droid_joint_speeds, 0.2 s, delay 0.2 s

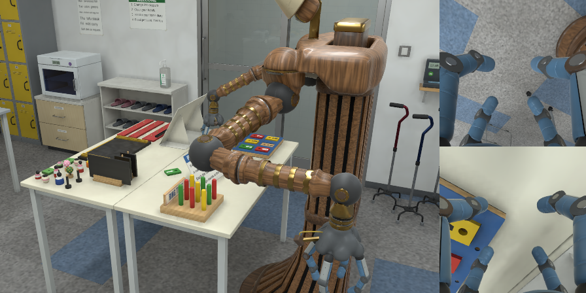R joints 57 87 -120 75 95 -60 30, 707 -530 830, -1 0 -100, 97 -23 -1, 103, tips 0 -62 179, 61 0 179, 0 61 179, -61 0 179. L joints 71 80 92 105 -79 -91 -10, -225 737 995, 0 0 -100, 97 -23 0, 80, tips 0 49 179, 49 0 179, 0 -50 179, -50 0 179. Torso joints 384. Base. Camera -312 1719 1755, 37 -85 -37, -92 -40 1

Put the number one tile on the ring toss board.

[-0.36, -0.07, 0.06, 0.00, -0.11, -0.03, 0.70, 0.47, 0.000, 0.000, 0.000, 0.000, 0.000, 0.000, 0.000, 0.000, 0.000, 0.000, 0.000, 0.000, 0.00, -0.02, 0.03, -0.01, 0.03, 0.02, 0.00, 0.59, 0.000, 0.000, 0.000, 0.000, 0.000, 0.000, 0.000, 0.000, 0.000, 0.000, 0.000, 0.000, 0.021, 0.000, 0.000, 0.00]
